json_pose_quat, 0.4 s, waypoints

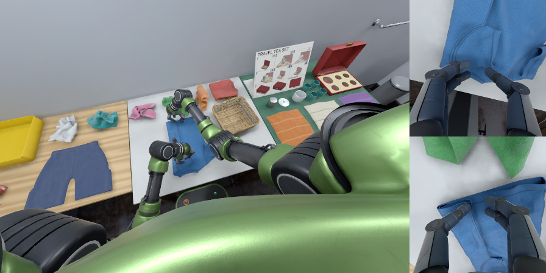R 627 23 808, 0 -1 -100, -17 -99 1, 24, tips 0 -21 145, 12 20 147, -12 20 146. L 340 25 859, 0 -1 -100, 25 -97 1, 24, tips 0 21 146, 12 -20 147, -12 -20 147. Base. Camera 93 -16 1602, 42 -12 -90, -27 -96 0
{"right": {"position": [0.627, 0.023, 0.808], "rotation": [0.003, 0.996, -0.086, 0.001], "gripper": 0.024, "thumb": [0.000, -0.021, 0.145], "index": [0.012, 0.020, 0.147], "middle": [-0.012, 0.020, 0.146]}, "left": {"position": [0.340, 0.025, 0.859], "rotation": [0.003, 0.992, 0.124, 0.000], "gripper": 0.024, "thumb": [0.000, 0.021, 0.146], "index": [0.012, -0.020, 0.147], "middle": [-0.012, -0.020, 0.147]}, "base": [0.000, 0.000, 0.000]}

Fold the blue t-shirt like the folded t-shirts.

{"right": {"position": [0.627, 0.002, 0.810], "rotation": [0.035, 0.996, -0.086, 0.003], "thumb": [0.000, -0.021, 0.146], "middle": [-0.012, 0.019, 0.146]}, "left": {"position": [0.346, 0.037, 0.867], "rotation": [0.001, 0.992, 0.124, 0.000], "thumb": [0.000, 0.022, 0.146], "index": [0.012, -0.021, 0.147]}}
